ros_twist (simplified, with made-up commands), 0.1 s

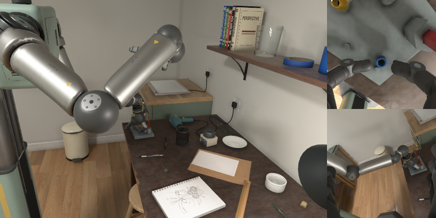R 496 -56 1354, -12 96 -25, 92 1 -38, 126, tips 0 -75 145, 23 74 147, 0 74 147, -23 74 147. L 515 365 792, 9 4 -100, 68 -73 3, 23, tips 0 21 129, 23 -102 129, 0 -19 131, -23 -102 130. Base. Camera 313 -984 1520, 24 89 -38, 97 -25 3

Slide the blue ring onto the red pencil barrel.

right_twist: {linear: {x: 0.000, y: 0.000, z: 0.000}, angular: {x: 0.00, y: 0.00, z: 0.00}}
right_gripper: {position: 0.126}
right_thumb: {thumb_x: 0.000, thumb_y: 0.000, thumb_z: 0.000}
right_index: {index_x: 0.000, index_y: 0.000, index_z: 0.000}
right_middle: {middle_x: 0.000, middle_y: 0.000, middle_z: 0.000}
right_ring: {ring_x: 0.000, ring_y: 0.000, ring_z: 0.000}
left_twist: {linear: {x: 0.002, y: 0.001, z: -0.027}, angular: {x: 0.00, y: 0.00, z: 0.00}}
left_gripper: {position: 0.023}
left_thumb: {thumb_x: 0.000, thumb_y: 0.000, thumb_z: 0.000}
left_index: {index_x: 0.000, index_y: 0.000, index_z: 0.000}
left_middle: {middle_x: 0.000, middle_y: 0.000, middle_z: 0.000}
left_ring: {ring_x: 0.000, ring_y: 0.000, ring_z: 0.000}
cmd_vel: {linear: {x: 0.000, y: 0.000}, angular: {z: 0.00}}
